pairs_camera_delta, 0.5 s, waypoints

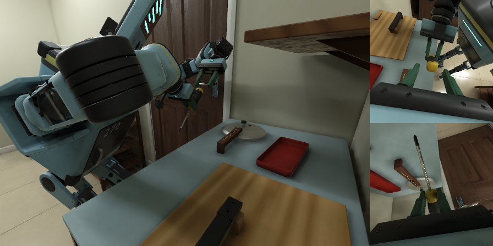R 27 -66 669, 49 48 73, -75 -20 64, 26. L 78 -164 695, -45 85 -26, -75 -20 63, 58. Base. Camera 349, -3 -94 -33

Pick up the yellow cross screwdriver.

R: position x=+0 y=+0 z=+0 rotation rx=+0.0 ry=+0.0 rz=+0.0 grip=-26 | L: position x=-39 y=+75 z=-20 rotation rx=+0.0 ry=-0.1 rz=-1.2 | base forward=+0 left=+0 turn_left=+0.0
